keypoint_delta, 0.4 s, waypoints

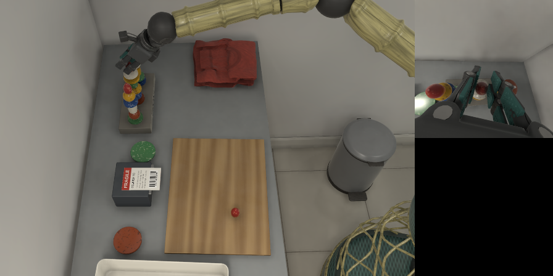R -266 1013 947, -59 79 17, 28 0 96, 25. Base. Camera 1234, -1 84 55, 100 1 0

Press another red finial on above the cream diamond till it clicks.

R500501501496499486503499512 B500500500
